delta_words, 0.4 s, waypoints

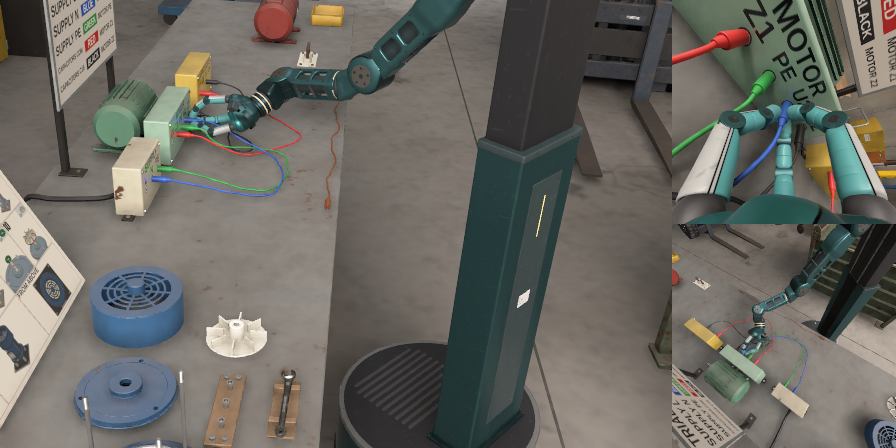R -308 764 1849, -97 24 4, -9 -49 87, 6, tips 0 -13 152, 11 6 150, -8 4 151. Base. Camera 815, 3 49 87, 100 -5 0

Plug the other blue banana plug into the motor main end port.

R left 1 up 1 tipaway 0 open 7t500493500i506504502m491505501 B500500500
